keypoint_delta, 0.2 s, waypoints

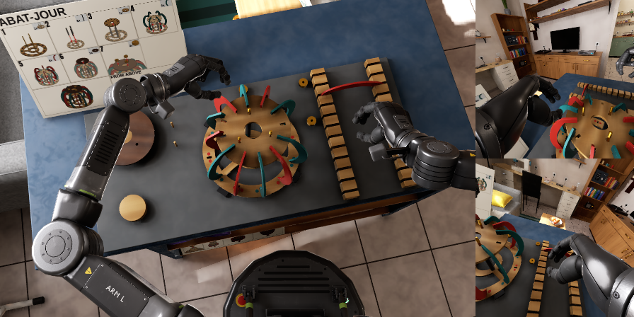R 265 944 332, -35 93 13, 2 -13 99, 16, tips 15 31 124, 24 62 126, 6 62 126, -10 40 66, -21 39 60. L -47 925 421, 64 77 -3, -45 34 -83, 19, tips 15 -30 124, 24 -63 125, 7 -64 125, -10 -40 66, -21 -39 59. Base. Camera 1165, -1 96 27, 100 1 0

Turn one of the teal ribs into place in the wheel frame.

R500500500500501495500500504t500500500i500500500m500500500r500500500l500501499 L453525475527480509510486518t500500500i500500500r500499500l500500500 B500500500
